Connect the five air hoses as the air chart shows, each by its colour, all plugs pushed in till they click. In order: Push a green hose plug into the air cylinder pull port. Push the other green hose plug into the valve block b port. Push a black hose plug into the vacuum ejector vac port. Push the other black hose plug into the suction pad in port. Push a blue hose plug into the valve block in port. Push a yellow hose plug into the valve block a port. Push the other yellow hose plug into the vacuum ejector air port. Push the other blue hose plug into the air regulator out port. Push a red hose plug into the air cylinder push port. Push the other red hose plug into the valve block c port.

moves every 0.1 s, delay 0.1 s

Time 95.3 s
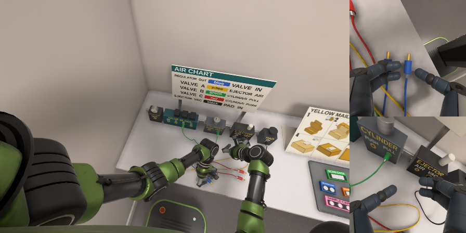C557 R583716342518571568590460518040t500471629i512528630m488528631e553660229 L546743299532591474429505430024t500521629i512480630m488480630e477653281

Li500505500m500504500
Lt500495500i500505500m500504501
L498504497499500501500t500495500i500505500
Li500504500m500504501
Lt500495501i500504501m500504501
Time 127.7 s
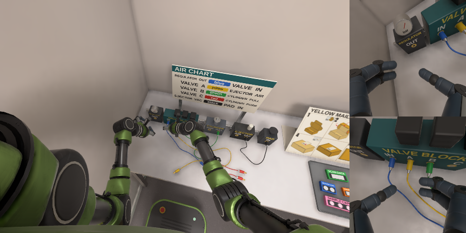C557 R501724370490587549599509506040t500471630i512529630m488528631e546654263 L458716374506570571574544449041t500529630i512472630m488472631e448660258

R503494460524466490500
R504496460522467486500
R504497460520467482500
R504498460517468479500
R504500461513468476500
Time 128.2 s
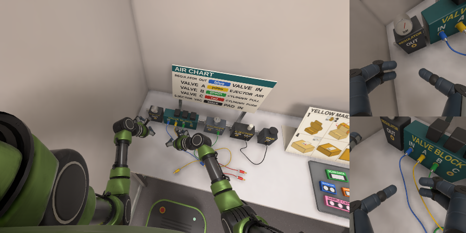C557 R501722355474571565586486549040t500471630i512528630m488528631e552659246 L458716375506570571574544449041t500529630i512472630m488472631e448660258

R504501461510468474500
R505502462507468473500
R505504462504468473500
R505506462501467474500
R504508462498466475500
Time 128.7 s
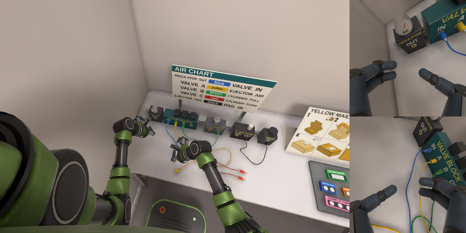C557 R502722341470571564551456573040t500471630i512528630m488528631e554660237 L458716375506570571574545449041t500529630i512472630m488472631e448660258

R505510463496465477500
R505513463494463480500
R505516464493462483500
R504519464493461487500
R504521467494464491500
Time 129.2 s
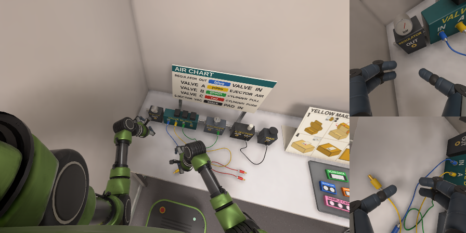C557 R504727325467584544491451587040t500471630i512528630m488528631e553660237 L458716375506570571574545449041t500529630i512472630m488472631e448660258

R503522470495468494500
R503520475496478496500
R502517480498487498500
R502512487
hold
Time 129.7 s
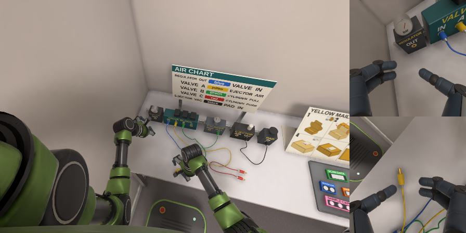C557 R505736314462589524454459579040t500471630i512528630m488528631e553660237 L458716375506570571574545449041t500529630i512472630m488472631e448660258

hold
hold
hold
R499505500492501501500t500504500i500496500m500496500
R498510502485502502500t500505500i500495500m500495500
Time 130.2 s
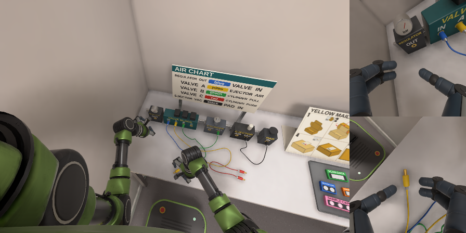C557 R505737312461589523453459578040t500471630i512528630m488528631e553660236 L458716375506570571574545449041t500529630i512472630m488472631e448660258

R498514505479503502500t500505500m500495500
R498515505478503502500t500505500i500495500m500495500
R499513504480503502500t500501500i500500501m500499500
R499510502485502501500t500505498i500496499m500496499
R500506500491501501500t500501500i500497500m500498500
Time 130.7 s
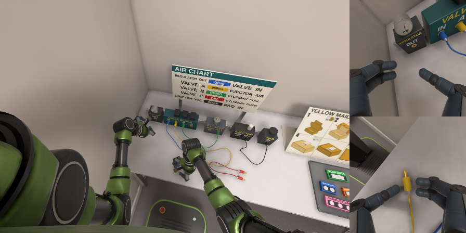C557 R504743313459591501457480588028t500478629i512523631m488522631e548658251 L458716374506570571574544449041t500529630i512472630m488472631e448660258

Rt500504499i500497499m500496499
Rt500507498i500494498m500494498
Rt500498502i500500501m500500501
R500501499500500500500t500496503m500502501
Rt500493504
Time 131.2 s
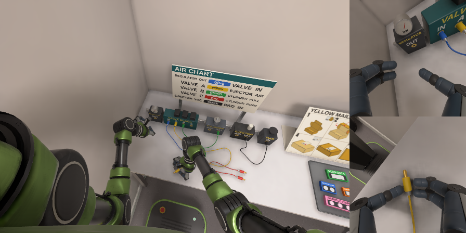C557 R504744313458591496457484589017t500484627i512518630m488517629e546656257 L458716375506570571574545449041t500529630i512472630m488472631e448660258

Rt500500503i500496500m500497501
Rt500502503i500495500
Rt500502502i500495500
Rt500503501i500495500m500495500
Rt500504501i500495500m500495500
